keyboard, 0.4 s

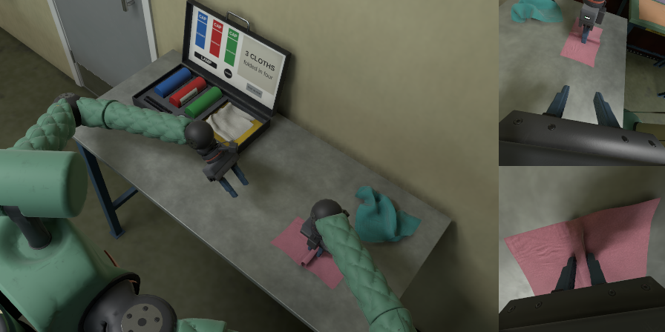R 250 1303 682, 0 100 1, 75 1 -66, 23. L 8 1190 832, 58 71 -40, -57 0 -82, 46. Base. Camera 1317, 3 79 61, 100 -3 0

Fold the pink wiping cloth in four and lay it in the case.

R> x6
